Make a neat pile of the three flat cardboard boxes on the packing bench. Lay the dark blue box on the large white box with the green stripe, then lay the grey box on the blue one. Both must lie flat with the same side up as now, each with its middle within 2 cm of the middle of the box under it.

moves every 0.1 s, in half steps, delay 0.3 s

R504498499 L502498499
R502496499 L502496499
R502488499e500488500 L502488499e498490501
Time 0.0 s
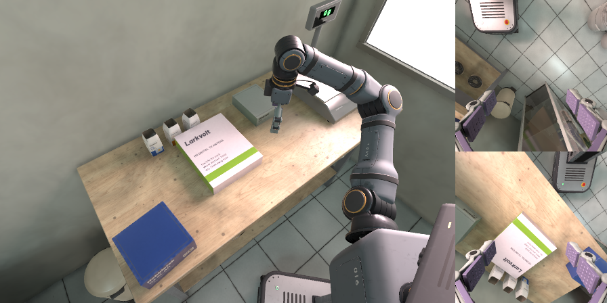C556 R542647387500600500485500401106e614627382 L493685191500600500485500401106e563603156

R502478499e500478500 L503478497e500480500
R504464499e499468503 L503466497e499466498
R503454497e498454501 L503454497e498454501
R503442497e500438496 L502442499e500444504
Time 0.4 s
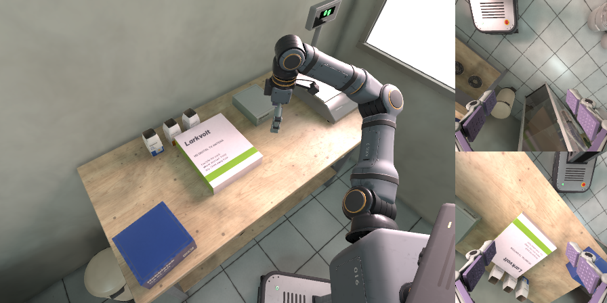C556 R542646387500600500485500401106e614626382 L493684191500600500485500401106e563602157

R501432497e504418488 L502430499e503436507
R502430499e504418488 L502430499e503436507
R504434499e503426492 L504434499e501438504
R504438499e501438497 L503442497e499442503
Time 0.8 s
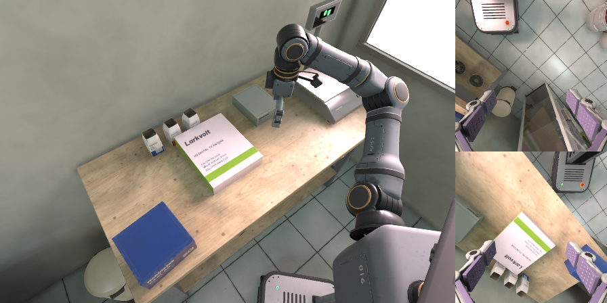C556 R542639387500600500485500401106e614620382 L493677191500600500485500401106e563596156

R504440499e500442500 L501442497e498442501
R502440499e500440500 L502442499e498442501
R502442499e499444503 L502444499e498442501
R501442497e498444501 L504442499e498442501
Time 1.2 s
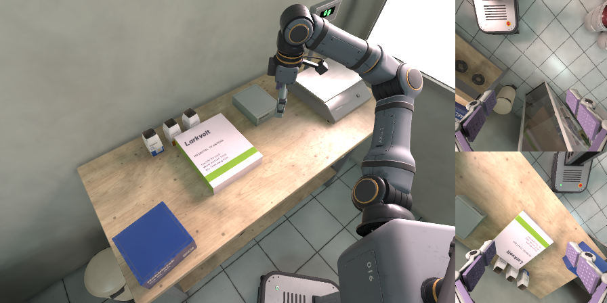C556 R542629387500600500485500401106e615608380 L493666191500600500485500401106e564586157

R503442497e500442500 L504440499e498440501
R504442499e500444500 L501442497e498442501
R504440499e499440498 L501442497e499442503
R504440499e499440498 L501442497e499442503
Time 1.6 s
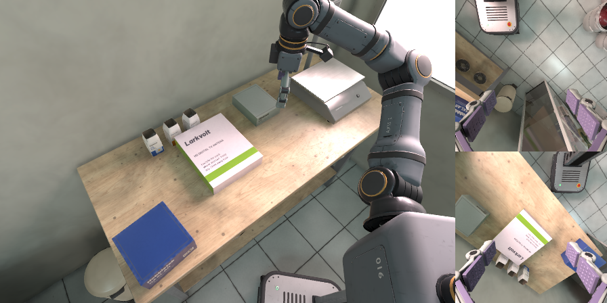C556 R542619387500600500485500401106e615599380 L493657191500600500485500401106e563577157

R502442499e500442500 L502444499e498442501
R502440499e499440498 L504440499e499440503
R502442499e498442501 L504442499e498442501
R504440499e499440498 L504440499e499440503
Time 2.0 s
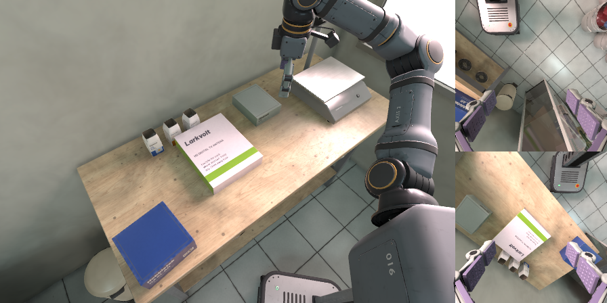C556 R542610387500600500485500401106e615590380 L493648191500600500485500401106e563568157

R503442497e500442500 L504442499e499442503
R503442497e500444500 L502442499e499442503
R503442497e500442500 L501442497e498442501
R504442499e498444501 L501442497e498442501
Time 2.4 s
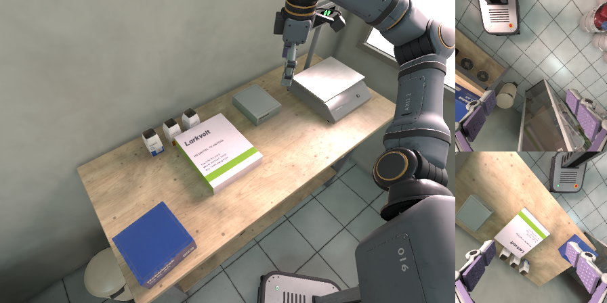C556 R542601387500600500485500401106e615580380 L493639191500600500485500401106e563559157

R504446499e498450505 L503446497e497444499
R504456499e494466513 L504456499e494448496
R502468499e495478510 L504468499e495462498
R502480499e496486506
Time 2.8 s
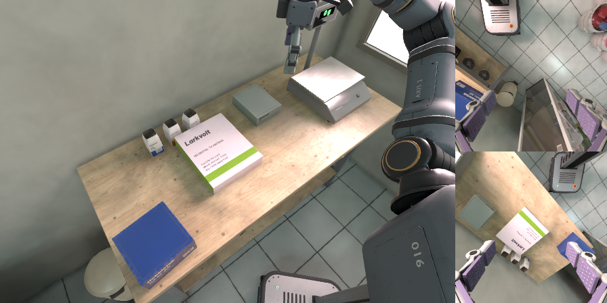C556 R542592387500600500485500401106e615572380 L493630191500600500485500401106e563550157

R502490499e498490501 L502490499
Re499494498
hold
hold
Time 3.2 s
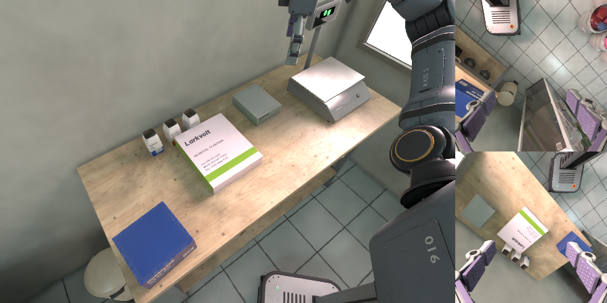C556 R542587387500600500485500401106e614567382 L493625191500600500485500401106e563543156

hold
R503500501501502502500
R496504506500504504500
R489510515498510507500
R479516523497514510500
R470524533496520512500
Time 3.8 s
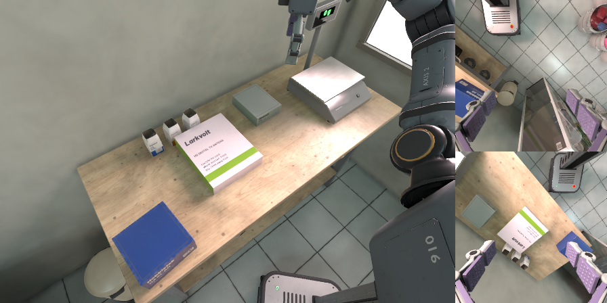C556 R542587387500600500485500401106e614567382 L493625191500600500485500401106e563542156

R462532540493526515500
R454542547491532516500
R446552550489538517500
R436562552487542518500
